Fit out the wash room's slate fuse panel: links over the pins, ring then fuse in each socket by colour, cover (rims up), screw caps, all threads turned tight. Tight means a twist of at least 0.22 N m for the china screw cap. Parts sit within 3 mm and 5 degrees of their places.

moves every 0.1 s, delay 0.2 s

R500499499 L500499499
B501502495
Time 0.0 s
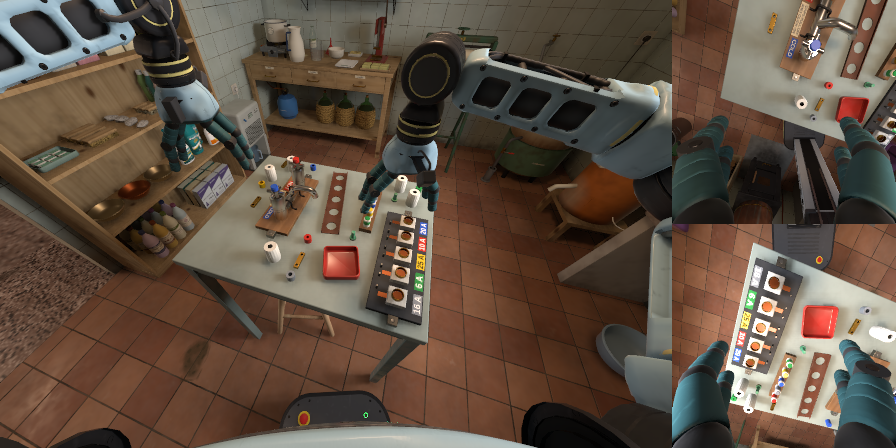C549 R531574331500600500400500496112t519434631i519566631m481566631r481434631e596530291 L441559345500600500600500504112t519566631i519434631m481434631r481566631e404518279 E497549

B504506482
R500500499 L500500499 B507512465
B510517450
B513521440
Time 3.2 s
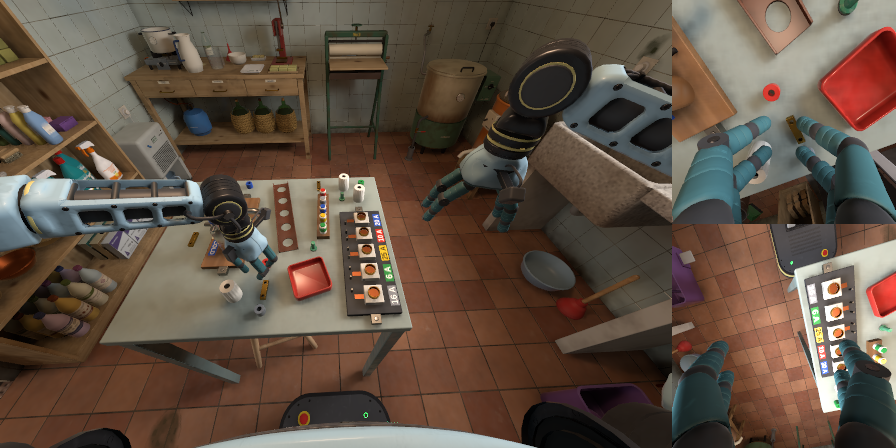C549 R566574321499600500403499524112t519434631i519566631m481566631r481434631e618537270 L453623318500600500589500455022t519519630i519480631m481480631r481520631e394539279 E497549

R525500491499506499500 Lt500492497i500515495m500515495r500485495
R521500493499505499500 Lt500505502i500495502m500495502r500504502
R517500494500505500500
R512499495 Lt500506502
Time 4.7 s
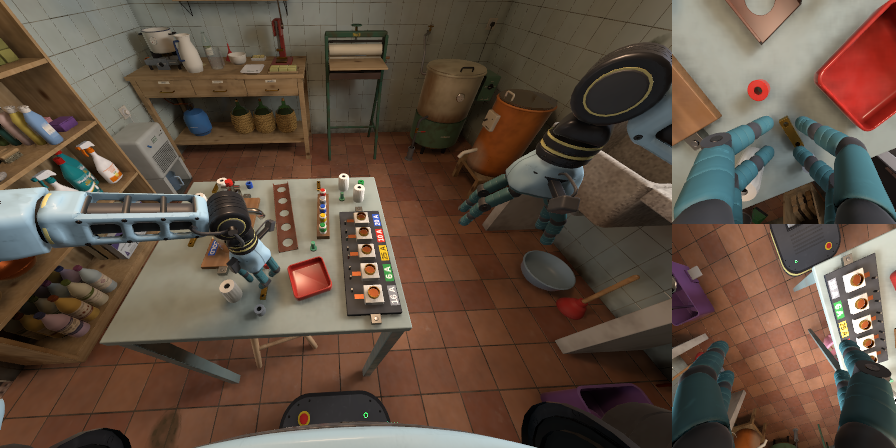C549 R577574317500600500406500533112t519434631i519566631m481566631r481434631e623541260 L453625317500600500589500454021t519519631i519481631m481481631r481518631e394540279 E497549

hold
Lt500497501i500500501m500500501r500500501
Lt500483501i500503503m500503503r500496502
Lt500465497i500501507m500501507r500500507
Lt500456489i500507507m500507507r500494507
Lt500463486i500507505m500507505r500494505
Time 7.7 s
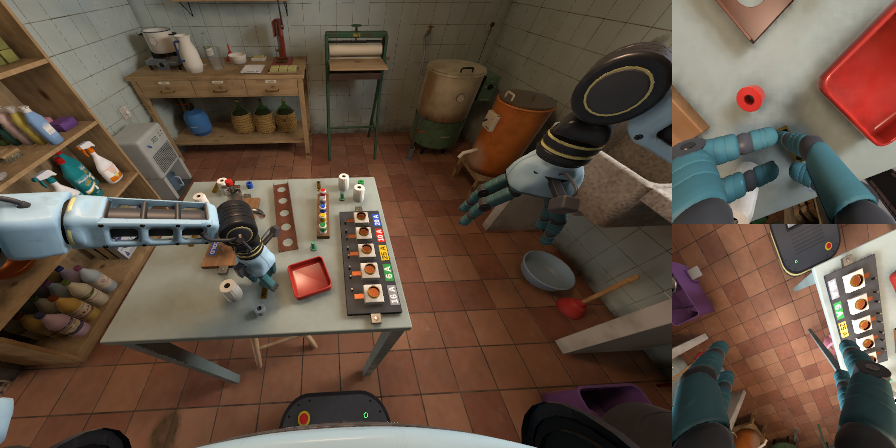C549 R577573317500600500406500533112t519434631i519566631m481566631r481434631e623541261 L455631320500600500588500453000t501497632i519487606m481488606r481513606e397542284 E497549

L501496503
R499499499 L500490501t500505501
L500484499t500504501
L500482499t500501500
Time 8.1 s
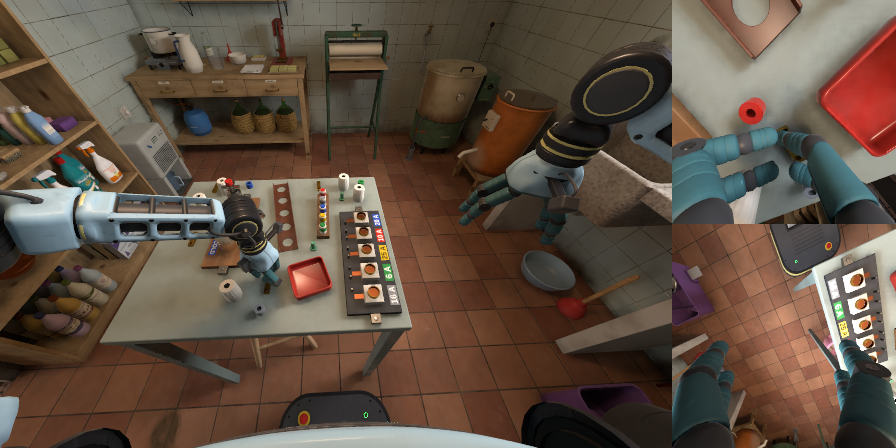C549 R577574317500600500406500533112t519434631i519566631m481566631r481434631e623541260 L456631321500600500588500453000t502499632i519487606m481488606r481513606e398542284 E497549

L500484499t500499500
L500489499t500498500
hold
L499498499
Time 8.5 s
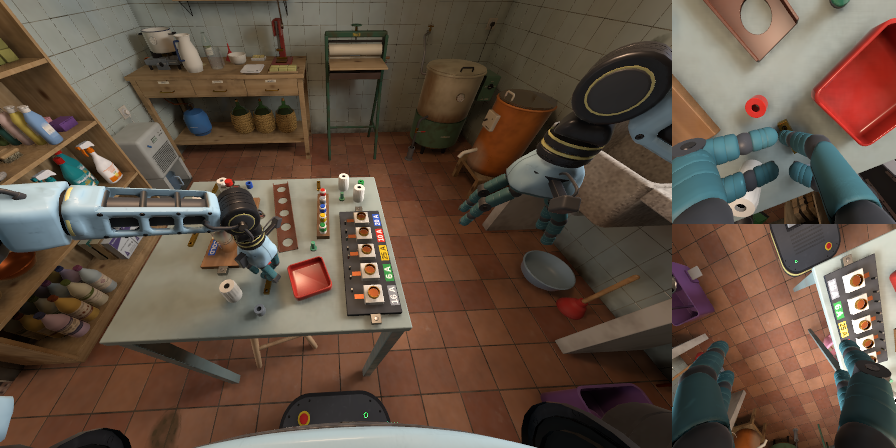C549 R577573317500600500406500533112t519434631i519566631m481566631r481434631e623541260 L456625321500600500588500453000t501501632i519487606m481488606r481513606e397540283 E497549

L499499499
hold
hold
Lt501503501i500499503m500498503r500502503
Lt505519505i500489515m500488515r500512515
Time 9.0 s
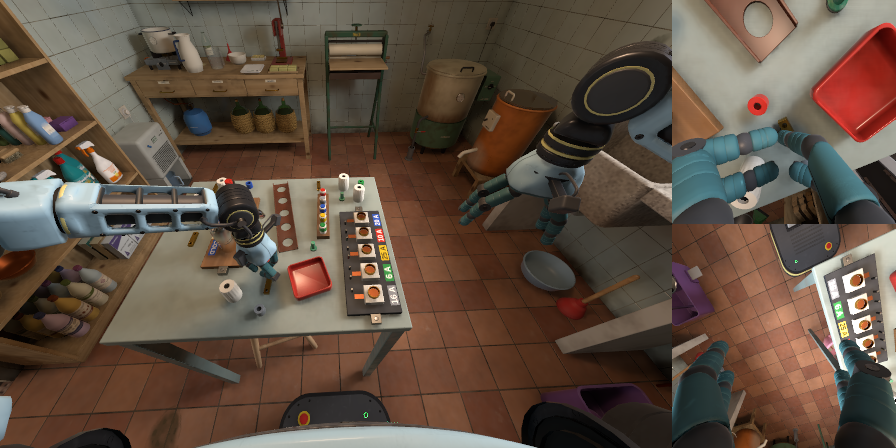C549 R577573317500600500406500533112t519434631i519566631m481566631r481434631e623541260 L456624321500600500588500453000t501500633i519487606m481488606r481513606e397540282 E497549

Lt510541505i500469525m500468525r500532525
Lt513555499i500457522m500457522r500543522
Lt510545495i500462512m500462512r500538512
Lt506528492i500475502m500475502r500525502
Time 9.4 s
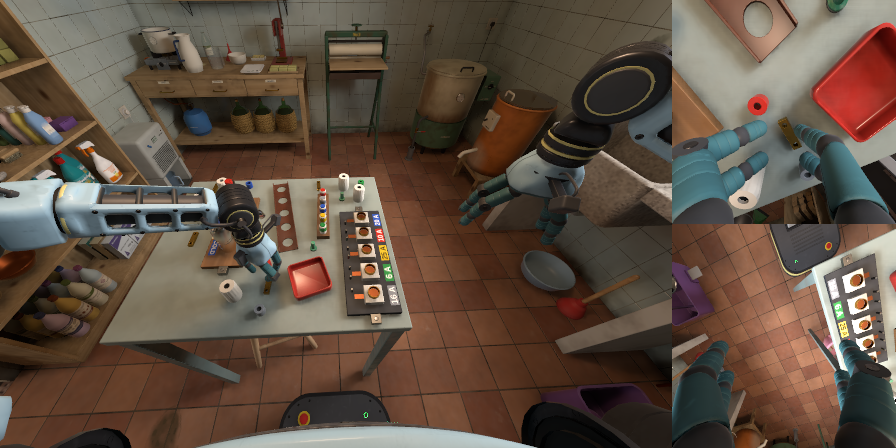C549 R577573317500600500406500533112t519434631i519566631m481566631r481434631e623541260 L456624321500600500588500453061t511538638i519461629m481461629r481539629e397540282 E497549

Lt504512496i500486499m500486499r500514499
hold
hold
L500500497500493500500t501488500i500512500m500511500r500489500
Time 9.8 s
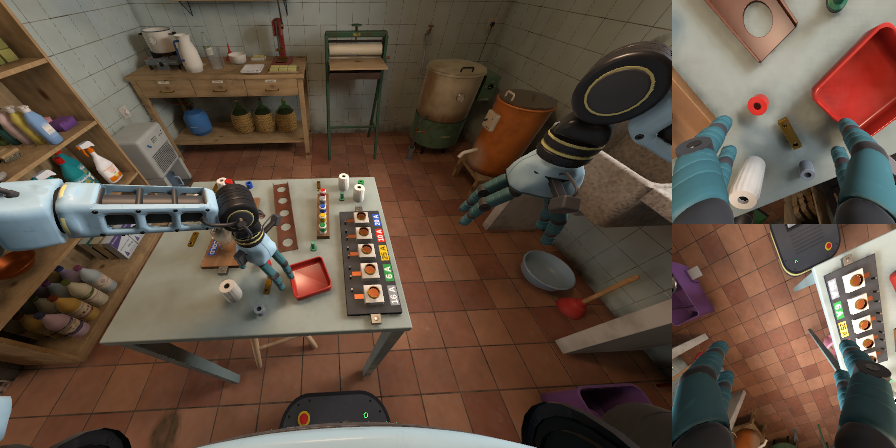C549 R577573317500600500406500533112t519434631i519566631m481566631r481434631e623541260 L456624321500600500588500453112t518566631i519435631m481435631r481565631e397540282 E497549

L500499494500484501500i500512500
L499499492500475501500t500490499i500511499m500510499r500489499
L499499490500469500500t500491499i500510499m500509499r500491499e499495498
L499499490500470500500t500489500i500511500m500510500r500490500e497496497
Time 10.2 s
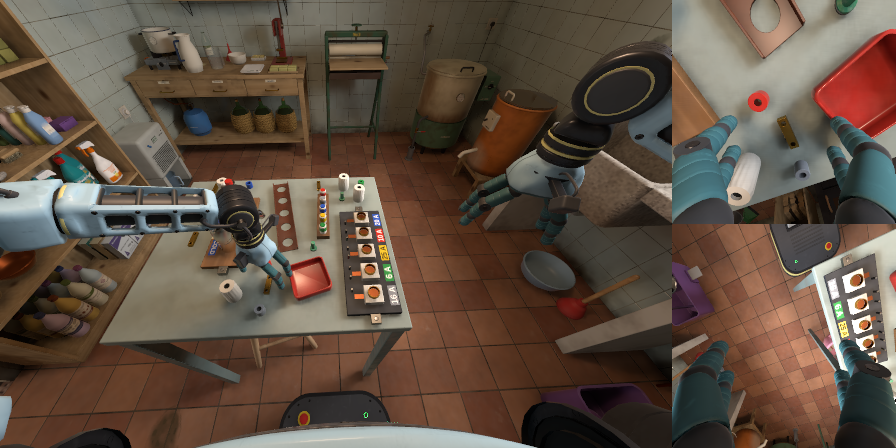C549 R577573317500600500406500533112t519434631i519566631m481566631r481434631e623541260 L456624320499600500596501472090t518553631i519447631m481446631r481554631e397539282 E497549

L500499492500475500500t500489500i500512500m500512500r500488500
L500500495500484500500t500489500i500512500m500512500r500488500
L500500497t500489500i500512500m500511500r500489500
Lt500488500i500512500m500511500r500489500
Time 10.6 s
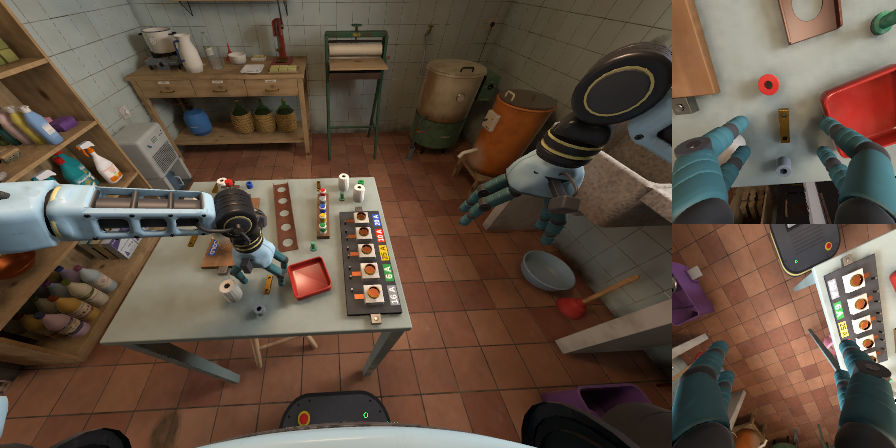C549 R577574317500600500406500533112t519434631i519566631m481566631r481434631e623541260 L456624317500600500600500498066t518541631i519459631m481457631r481542631e396539281 E497549

Lt500488500i500512500m500512500r500488500
Lt500488500i500512500m500512500r500488500
Lt500489500i500512500m500512500r500488500
Lt500494500i500506500m500508500r500493500
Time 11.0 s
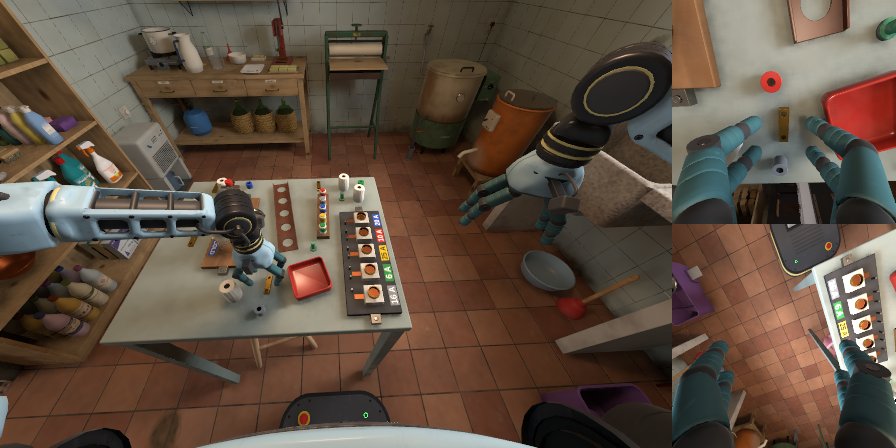C549 R577574317500600500406500533112t519434631i519566631m481566631r481434631e623541260 L456624317500600500600500500037t518526631i519472631m481471631r481529631e396539281 E497549

Lt500496500i500505500m500506500r500494500
Lt500496499i500504499m500505499r500495499
Lt500492497i500512496m500511496r500488496
Lt500500499i500501500m500502500r500498500
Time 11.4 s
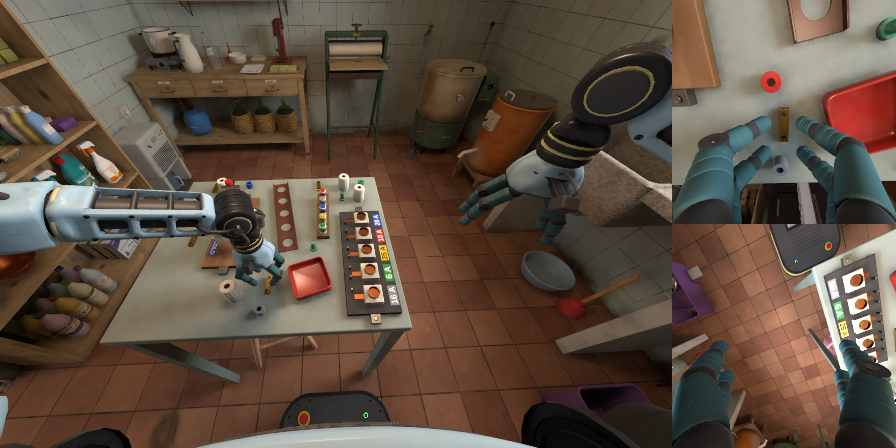C549 R577574317500600500406500533112t519434631i519566631m481566631r481434631e623541260 L456624317500600500600500500022t518519631i519480631m481479631r481521631e396539281 E497549

L499500499t500503501
L499503499
L499507499
L500513498
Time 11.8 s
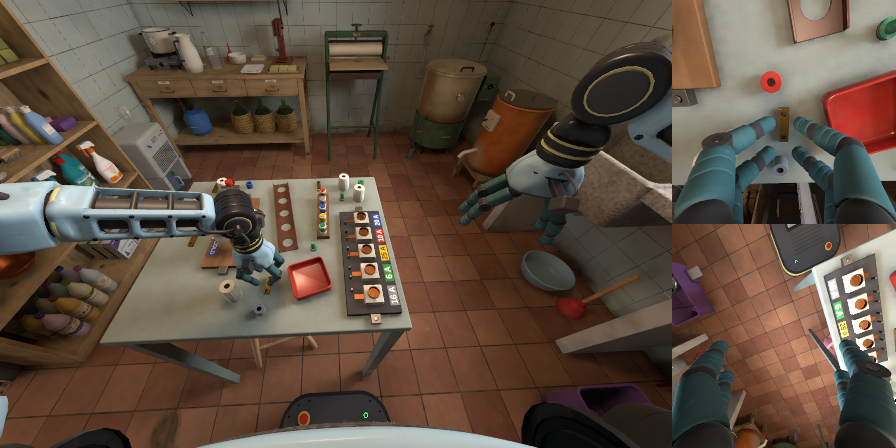C549 R577574317500600500406500533112t519434631i519566631m481566631r481434631e623541260 L456625317500600500600500500020t518519631i519482631m481482631r481518631e396539281 E497549

L500517498
L500519498
L499517498
L499513499
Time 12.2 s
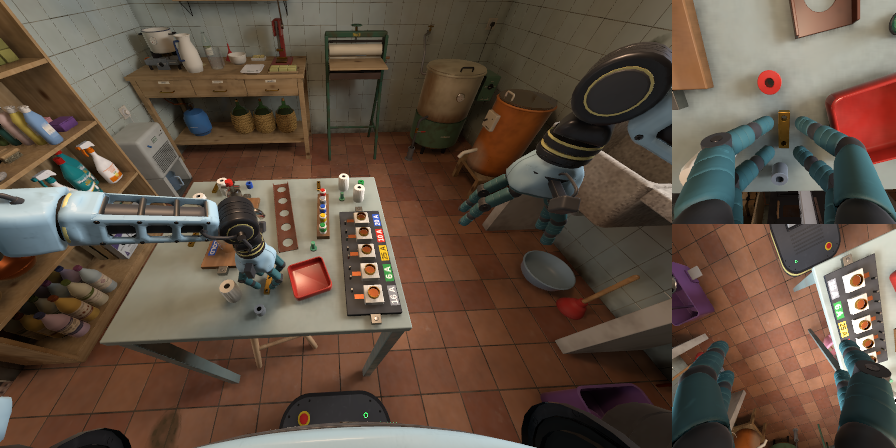C549 R577574317500600500406500533112t519434631i519566631m481566631r481434631e623541260 L456630317500600500600500500021t518519631i519482631m481482631r481518631e397541283 E497549

L499509499
hold
hold
L499503499
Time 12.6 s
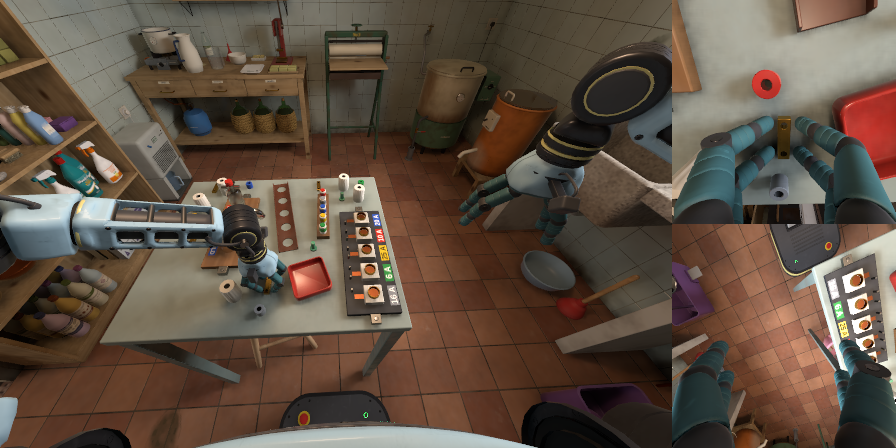C549 R577574317500600500406500533112t519434631i519566631m481566631r481434631e623541260 L456633317500600500600500500021t518519631i519481631m481482631r481518631e397543283 E497549

Lr500501500
Lm500499500
Lt500495500i500505500m500505500r500495500
hold
Lt500495500i500505500
Lt500495500i500505500m500505500r500495500
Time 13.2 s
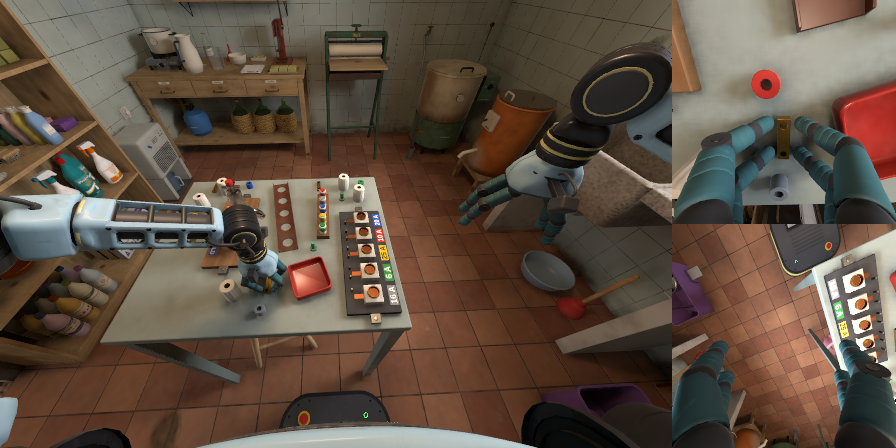C549 R577574317500600500406500533112t519434631i519566631m481566631r481434631e623541261 L456633317500600500600500500014t518515631i519485631m481484631r481515631e397543284 E497549

Lt500495500i500505500m500505500r500495500
Lt500499500i500501500m500503500r500499500
Lt500497499i500505498m500506498r500495498
Lt500497498i500506497m500506497r500494497
hold
Lr500495498
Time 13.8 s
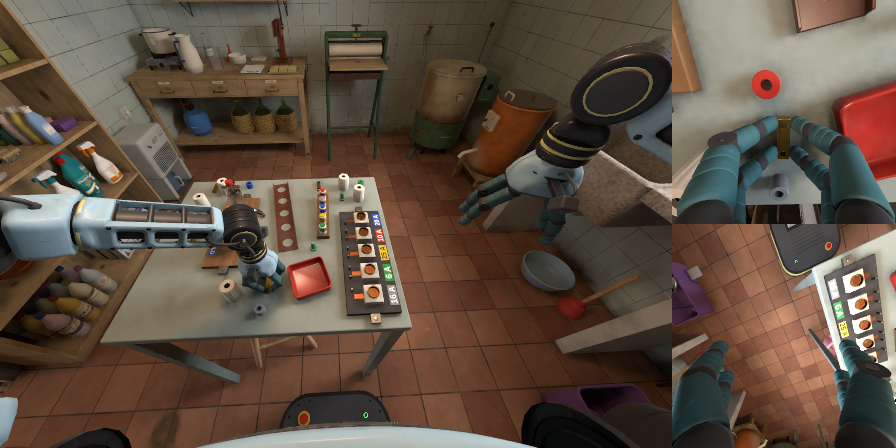C549 R577574317500600500406500533112t519434631i519566631m481566631r481434631e623541261 L456633317500600500600500500011t518513631i519486631m481486631r481513631e397543284 E497549

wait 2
L499501498
L499497498
L499489498
L499480499
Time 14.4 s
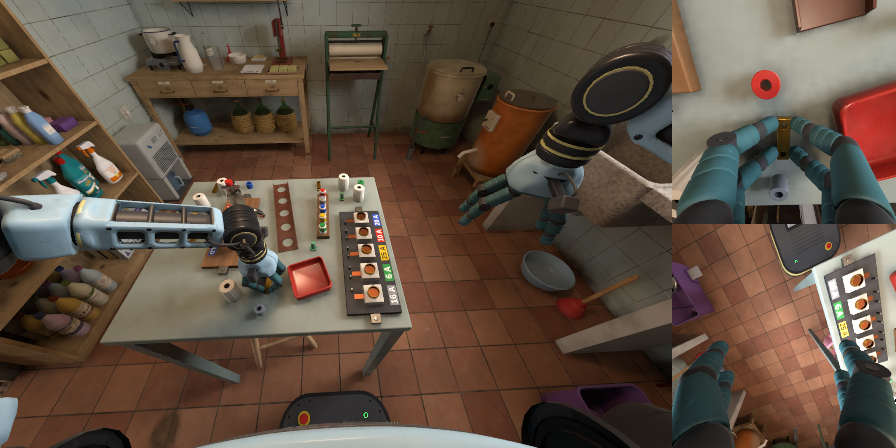C549 R577574317500600500406500533112t519434631i519566631m481566631r481434631e623541260 L456633317500600500600500500010t518513631i519487631m481486631r481513631e397543283 E497549

L499477499
L500479499
L500487499
L500493499500501500500
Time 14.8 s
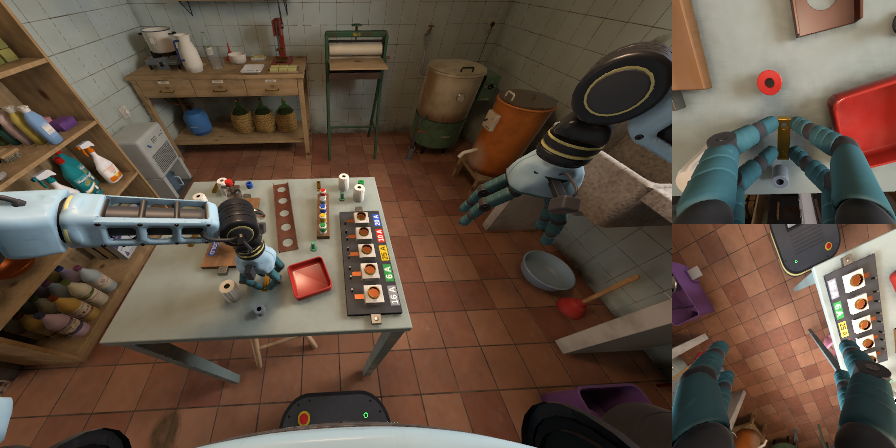C549 R577573317500600500406500533112t519434631i519566631m481566631r481434631e623541260 L456627317500600500600500500010t518513631i519487631m481486631r481513631e396540281 E497549

hold
hold
hold
L505498499
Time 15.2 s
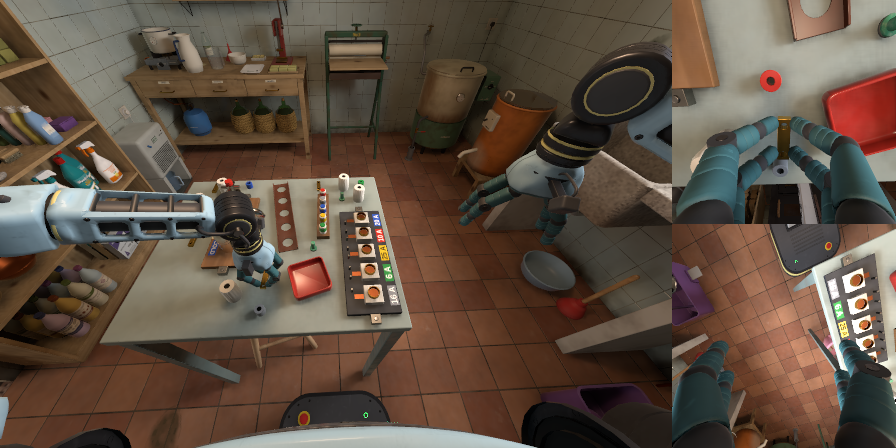C549 R577574317500600500406500533112t519434631i519566631m481566631r481434631e623541260 L456625317500600500600500499010t518513631i519487631m481486631r481513631e396540281 E497549

L512495499500499500500e509494507
L524491499
L535488499500498500500
L547487499
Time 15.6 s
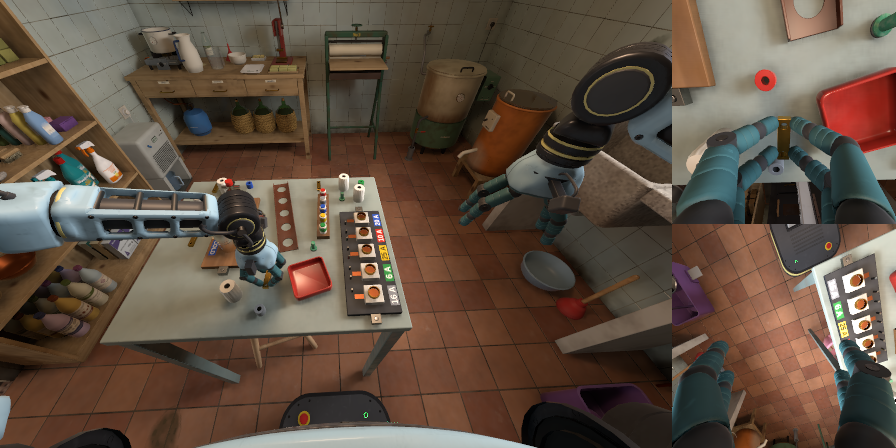C549 R577573317500600500406500533112t519434631i519566631m481566631r481434631e624541260 L460624317500600500600500500010t518513631i519487631m481486631r481513631e398538283 E497549

L555488499500498500500
L560491499500498500500
L562495498501498499500
L562501498501498499500e553503520
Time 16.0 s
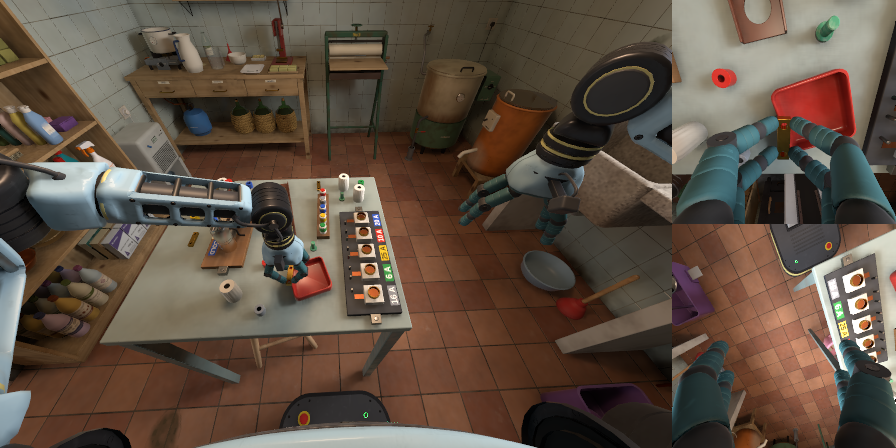C549 R577574317500600500406500533112t519434631i519566631m481566631r481434631e623541260 L478619317499600500600501502010t518513631i519487631m481486631r481513631e412537292 E497549

L561506498501498499500e556507517
L556509498500498499500e553511513
L549510498500498499500e545511508
L536509498
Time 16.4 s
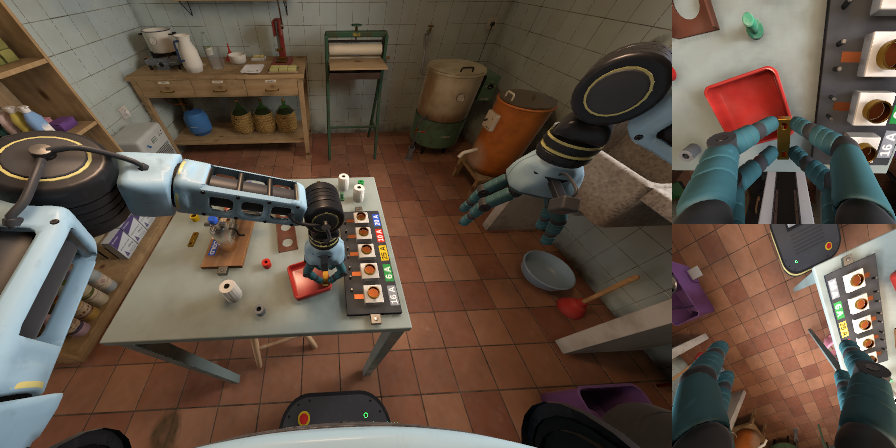C549 R577574317500600500406500533112t519434631i519566631m481566631r481434631e623541260 L500621317499600500600501505010t518513631i519487631m481486631r481513631e431539298 E497549

L523507499501499499500
L511504499
L504501499
hold
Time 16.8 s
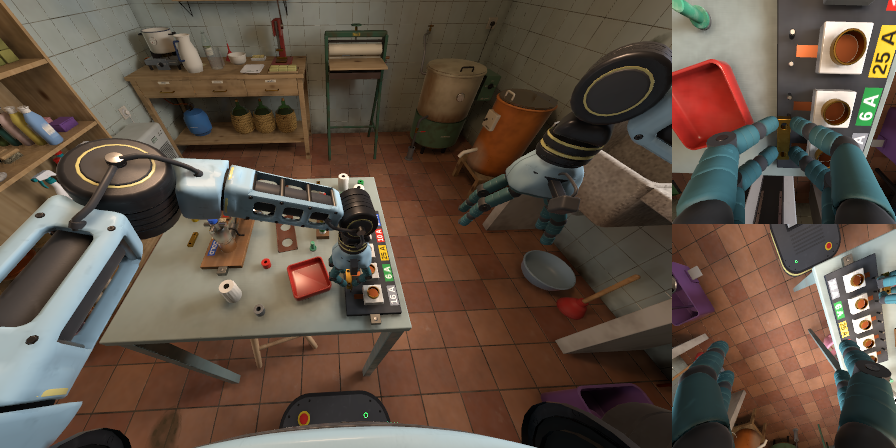C549 R577574317500600500406500533112t519434631i519566631m481566631r481434631e623541260 L510624316499600500600501506010t518513631i519487631m481486631r481513631e440541299 E497549

hold
hold
hold
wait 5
L498500500
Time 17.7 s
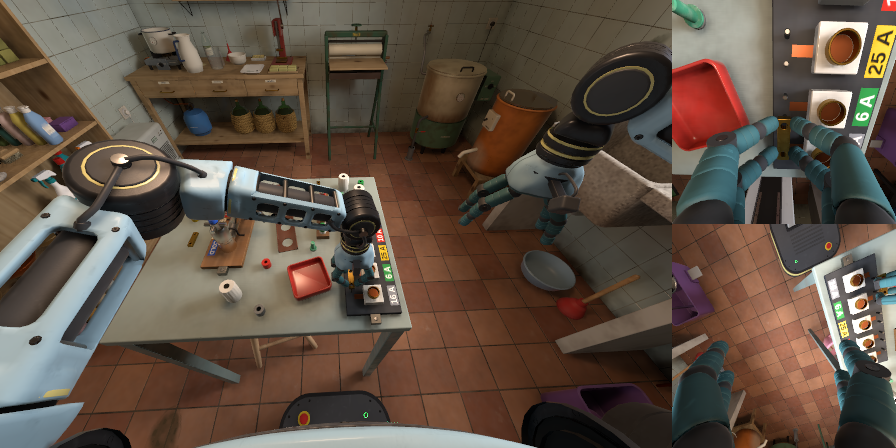C549 R577574317500600500406500533112t519434631i519566631m481566631r481434631e623541260 L510624316500600500600500506010t518513631i519487631m481486631r481513631e441542299 E497549

hold
hold
L499499499
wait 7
L500501498
L500503497
L500506497
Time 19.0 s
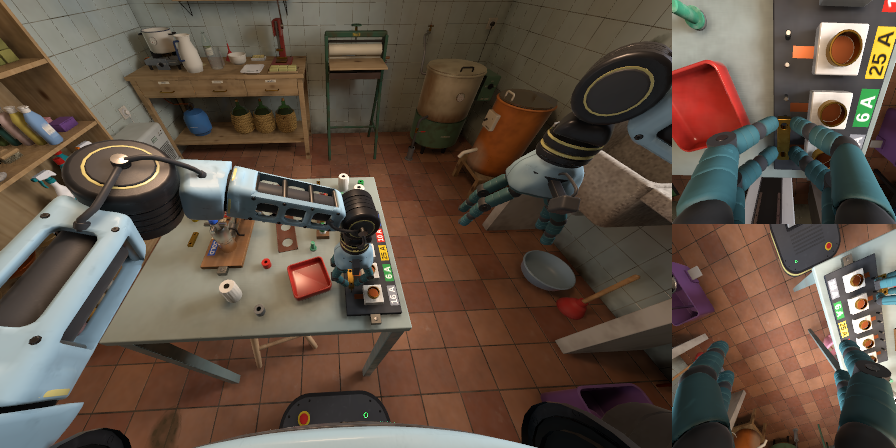C549 R577574317500600500406500533112t519434631i519566631m481566631r481434631e623541260 L510624317500600500600500506010t518513631i519487631m481486631r481513631e441542299 E497549

L500508497
L499509498
L499511499
L499510499
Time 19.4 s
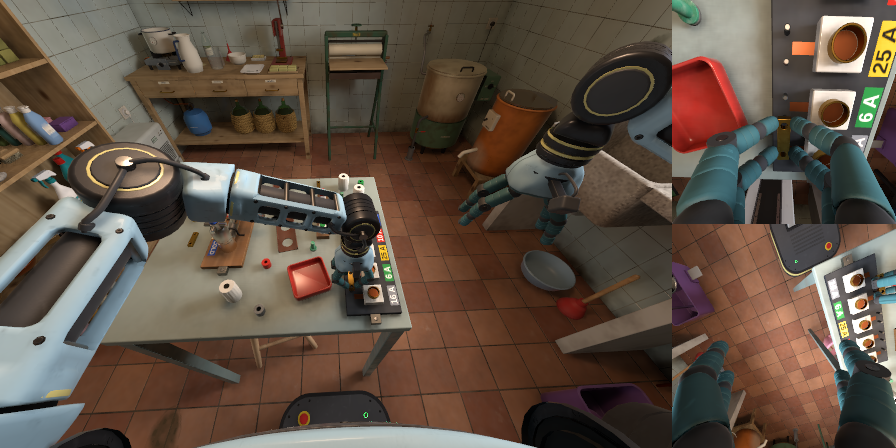C549 R577574317500600500406500533112t519434631i519566631m481566631r481434631e623541260 L510626316500600500600500506010t518513631i519487631m481486631r481513631e441543299 E497549

L499509499
L499505499
hold
hold
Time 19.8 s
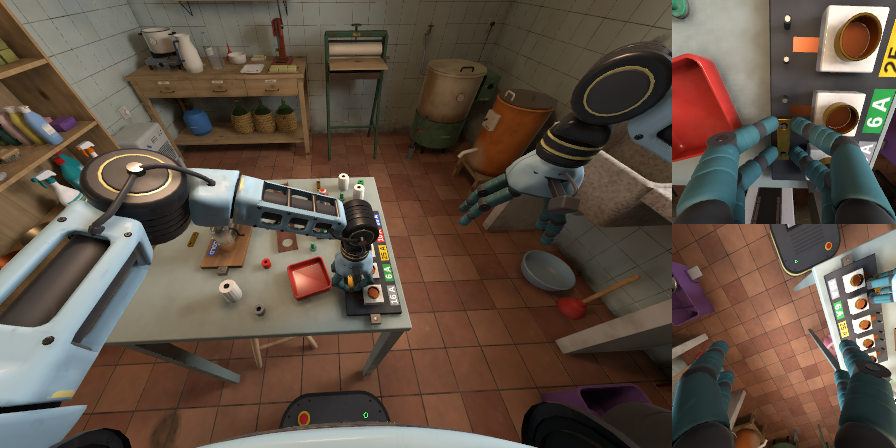C549 R577574317500600500406500533112t519434631i519566631m481566631r481434631e623541260 L510630316500600500600500506010t518513631i519487631m481486631r481513631e442545300 E497549

hold
Lt500498499i500502499m500503499r500497499
Lt499500500i500499500m500501500r500500499
Lt500502500i500498500m500498500r500502500
Lt500504500i500496500m500496500r500504500
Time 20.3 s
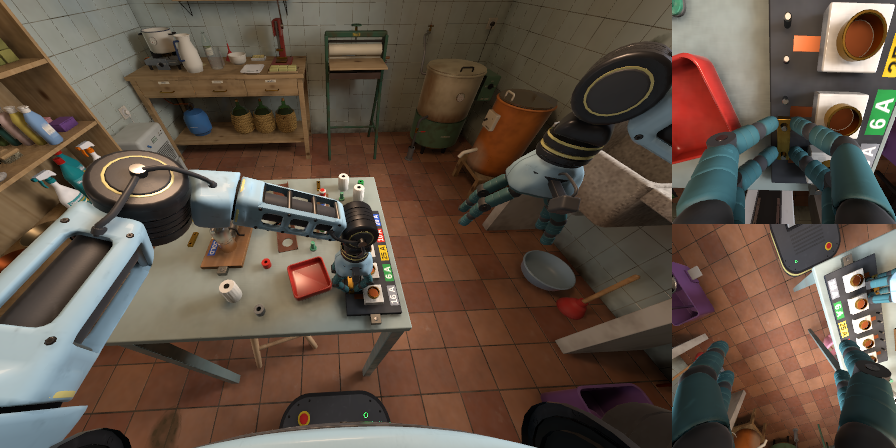C549 R577574317500600500406500533112t519434631i519566631m481566631r481434631e623541260 L510630316500600500600500506011t518514631i519486631m481486631r481513631e442545300 E497549

Li500497500
Lr500503500
Lt500502500r500503500
Lr500503500
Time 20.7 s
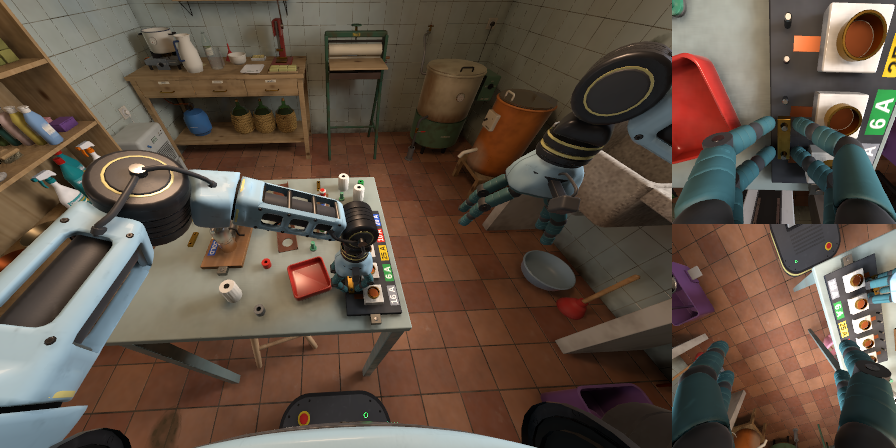C549 R577574317500600500406500533112t519434631i519566631m481566631r481434631e623541260 L510630316500600500600500506018t518517630i519482631m481482631r481516630e442545300 E497549

L497498500r500503501
L492495501t500502501r500504501
L482489504
L470482508r500501500
L459476512t500499500i500499500r500499500
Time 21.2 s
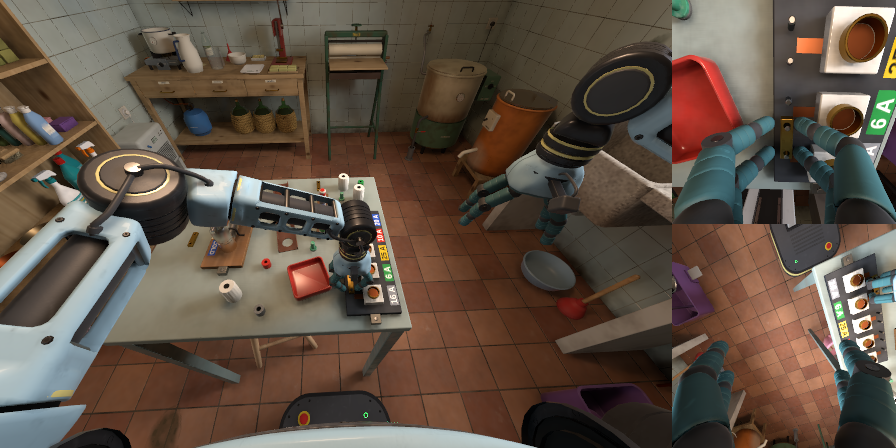C549 R577574317500600500406500533112t519434631i519566631m481566631r481434631e623541260 L508629317500600500600500506020t518519631i519482631m481482631r481519631e439544299 E497549

L450470515
L445467516
L442465517
L442465517t500501500
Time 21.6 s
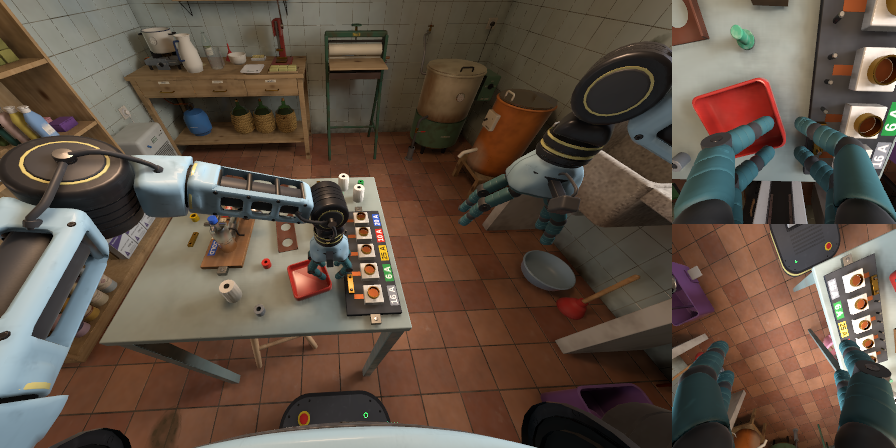C549 R577574317500600500406500533112t519434631i519566631m481566631r481434631e623541260 L492619322500600500600500506020t518518631i519482631m481482631r481519631e424538297 E497549

L442465517
L442465517
L441465517e465488476
L440467517
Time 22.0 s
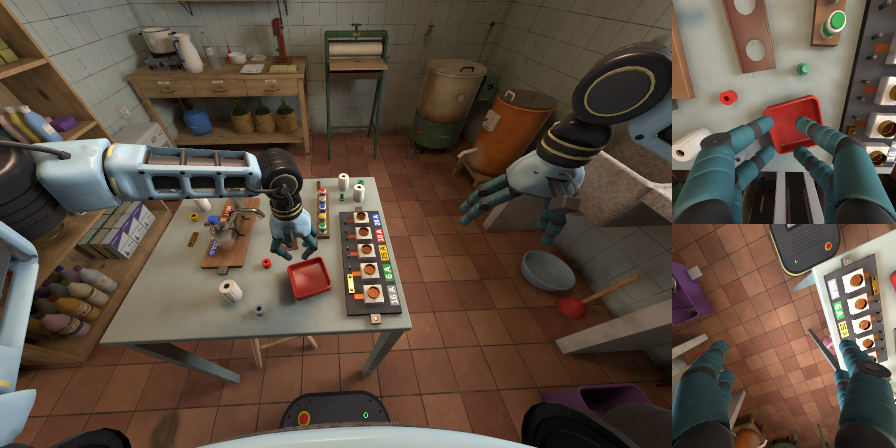C549 R577574317500600500406500533112t519434631i519566631m481566631r481434631e623541260 L472607328500600500600500506021t518519631i519481631m481482631r481519631e408534289 E497549

L440470518
L438476518
L437483519
L435490519
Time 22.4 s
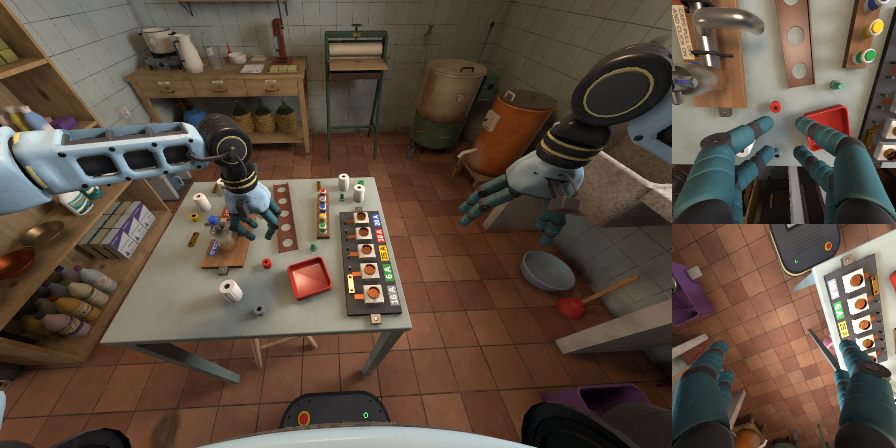C549 R577574317500600500406500533112t519434631i519566631m481566631r481434631e623541260 L449595336500600500600500506022t518519631i519481631m481482631r481519631e398532281 E497549

L433495520500501500500
L433498520e489505490
L432500520
L433503520
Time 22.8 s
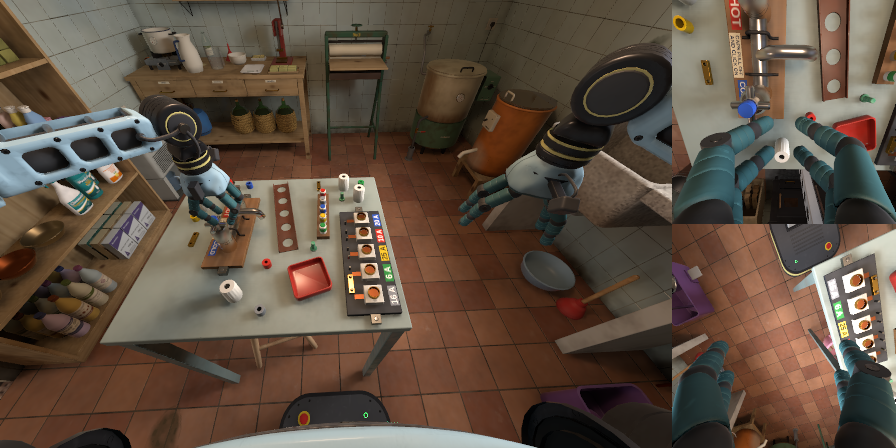C549 R577574317500600500406500533112t519434631i519566631m481566631r481434631e624541260 L429594342501600500600499505022t518519631i519481631m481482631r481519631e391534275 E497549

L435507519
L438516518
L443525517
L452536514
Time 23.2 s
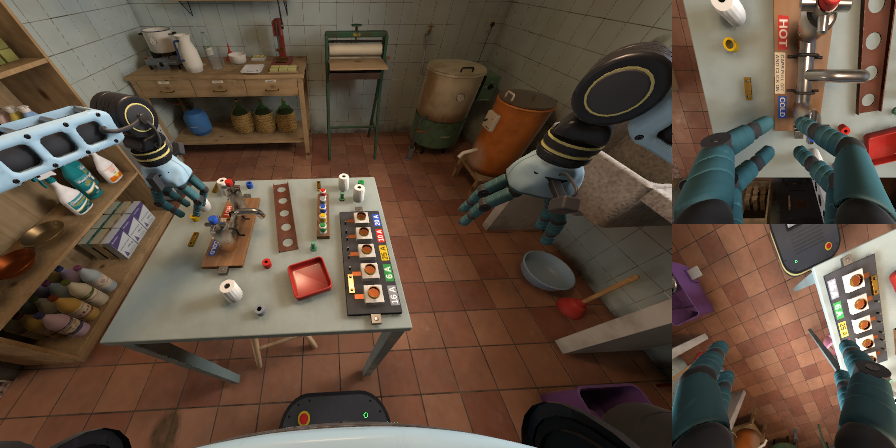C549 R577574317500600500406500533112t519434631i519566631m481566631r481434631e624541260 L404597350502600500600498505022t518519631i519481631m481482631r481519631e390537274 E497549

L462547511
L474552507
L486553503
L494546501
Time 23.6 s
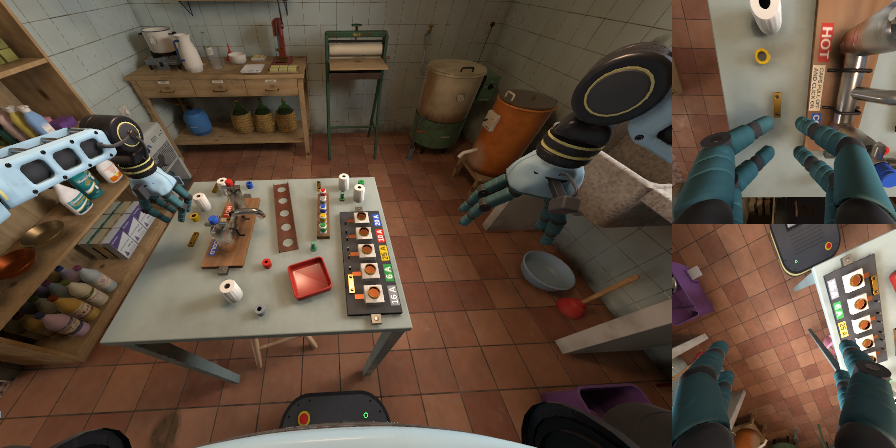C549 R577574317500600500406500533112t519434631i519566631m481566631r481434631e624541260 L392610354501600500600499505022t518519631i519481631m481482631r481519631e392544278 E497549

L498535500
L500521499
L500510499
hold
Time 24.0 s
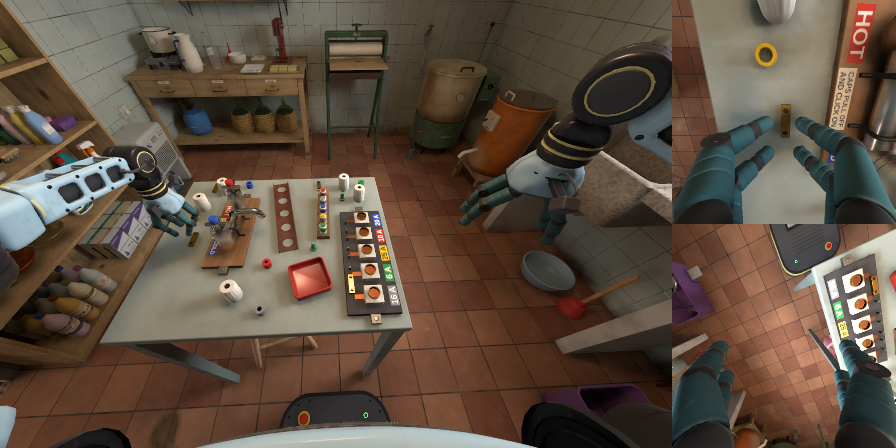C549 R577574317500600500406500533112t519434631i519566631m481566631r481434631e624541260 L390624354501600500600499505022t518519631i519481631m481482631r481519631e393550280 E497549

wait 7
L501499498
hold
L501499498
hold
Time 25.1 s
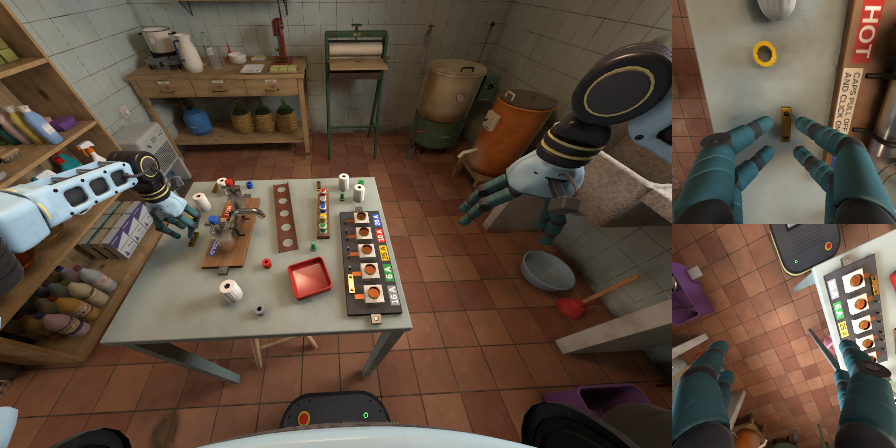C549 R577574317500600500406500533112t519434631i519566631m481566631r481434631e624541260 L390625354500600500600500505022t518519631i519481631m481482631r481519631e393550280 E497549

hold
L501502498
L501506498500500501500
L501512498
L501516498e505504505
L501518498
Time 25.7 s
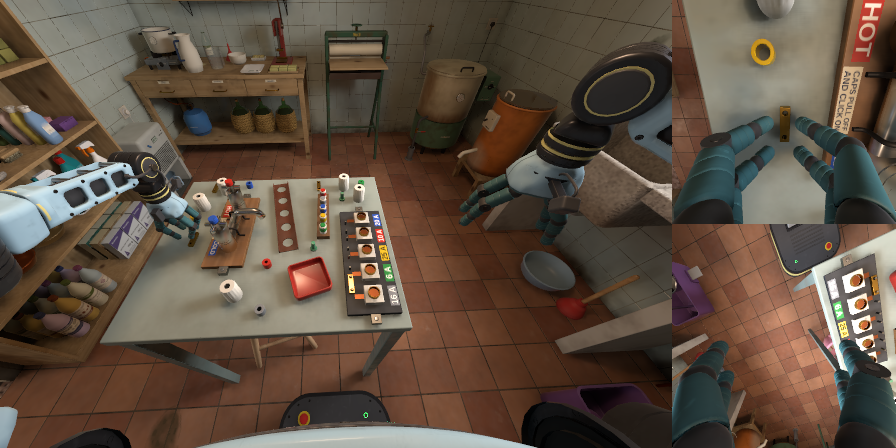C549 R577574317500600500406500533112t519434631i519566631m481566631r481434631e624541260 L391627354500600500600500505022t518519631i519481631m481482631r481519631e393551280 E497549

L501516498
L501512498
L501508498
hold
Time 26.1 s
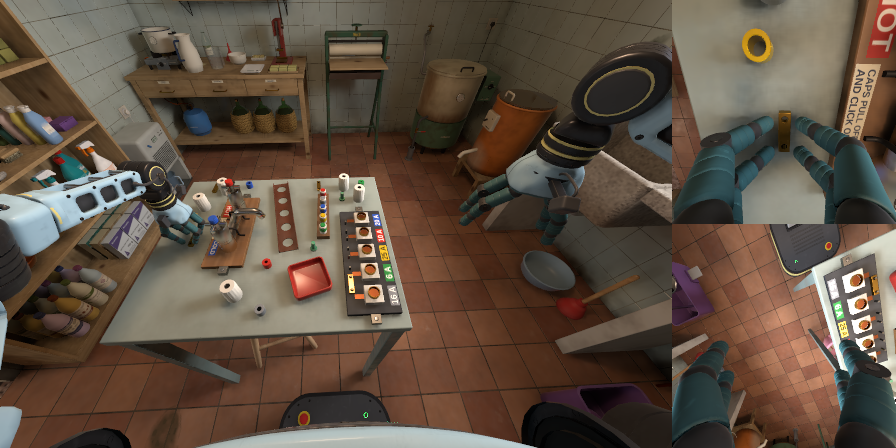C549 R577573317500600500406500533112t519434631i519566631m481566631r481434631e624541260 L391632354500600500600500505022t518519631i519481631m481482631r481519631e395552281 E497549

L500502499
Lr500501500
Lm500499500
Lt501500500
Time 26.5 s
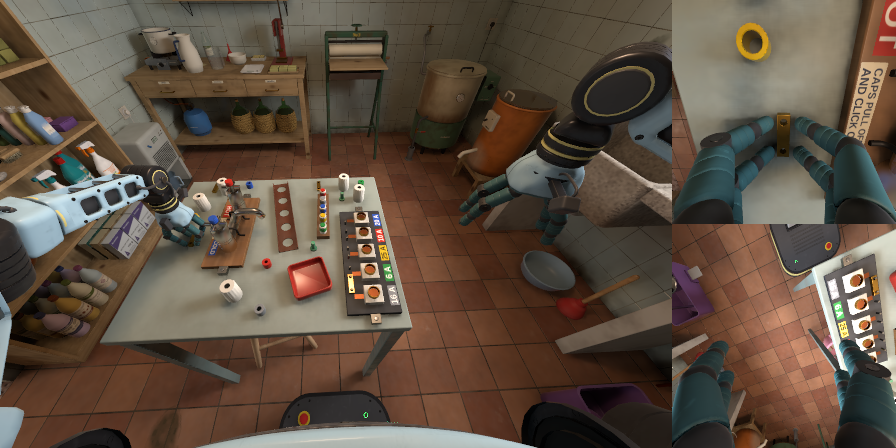C549 R577574317500600500406500533112t519434631i519566631m481566631r481434631e623541260 L391633354500600500600500505021t518519631i519481631m481482631r481518631e395553282 E497549

Lt501496500i500505500m500504500r500496500
Lt500496500
Lt500496500m500504500
Lt500495500i500505500m500505500r500496500
Li500505500r500496500
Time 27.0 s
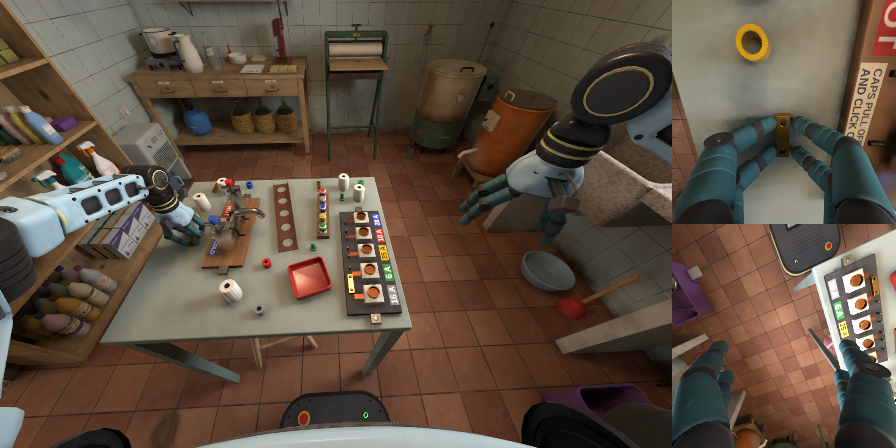C549 R577574317500600500406500533112t519434631i519566631m481566631r481434631e623541260 L391633354500600500600500505014t519515631i519485631m481485631r481515631e395553282 E497549

Lt500500501i500502500m500505500r500496500
Lt500498499i500504499m500504499r500497499
Lt500497499i500506498m500505498r500495498
Lt500496498
hold
Lt500497499i500505498
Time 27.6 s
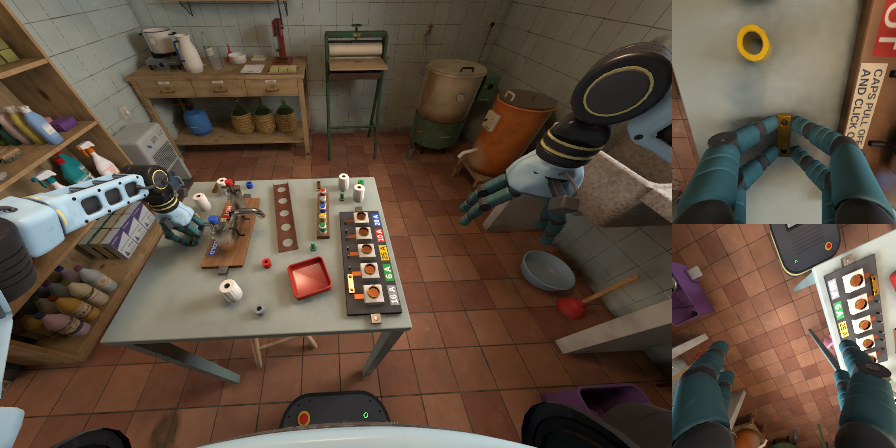C549 R577574317500600500406500533112t519434631i519566631m481566631r481434631e623541260 L391633354499600500600501505010t519513631i519487631m481487631r481514631e395553282 E497549

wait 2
L500500498
L500497498
L500489498
L500480499
